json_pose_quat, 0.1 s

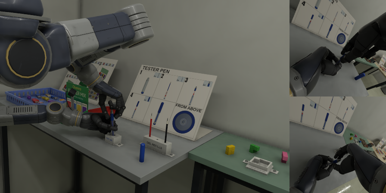R 518 5 970, 6 -7 -100, 84 -54 9, 16, tips 15 31 124, 24 62 125, 7 62 125, -10 40 65, -21 39 60. L 522 -11 917, 10 -96 -26, -99 -11 0, 0, tips 18 -44 121, 18 -49 123, 7 -45 62, -10 -43 55, -22 -42 51. Base. Camera -91 -660 1248, 75 63 -22, 65 -75 8
{"right": {"position": [0.518, 0.005, 0.970], "rotation": [0.044, 0.876, 0.479, 0.011], "gripper": 0.016, "thumb": [0.015, 0.031, 0.124], "index": [0.024, 0.062, 0.125], "middle": [0.007, 0.062, 0.125], "ring": [-0.010, 0.040, 0.065], "little": [-0.021, 0.039, 0.060]}, "left": {"position": [0.522, -0.011, 0.917], "rotation": [0.408, 0.590, -0.530, 0.452], "gripper": 0.000, "thumb": [0.018, -0.044, 0.121], "index": [0.018, -0.049, 0.123], "middle": [0.007, -0.045, 0.062], "ring": [-0.010, -0.043, 0.055], "little": [-0.022, -0.042, 0.051]}, "base": [0.000, 0.000, 0.000]}

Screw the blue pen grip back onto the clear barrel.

{"right": {"position": [0.518, 0.005, 0.969], "rotation": [0.043, 0.741, 0.670, 0.000], "ring": [-0.010, 0.040, 0.066], "little": [-0.021, 0.039, 0.059]}, "left": {"position": [0.525, 0.002, 0.917], "rotation": [0.404, 0.594, -0.525, 0.456], "thumb": [0.021, -0.072, 0.105], "index": [0.024, -0.021, 0.105], "ring": [-0.010, -0.044, 0.055], "little": [-0.021, -0.041, 0.051]}}
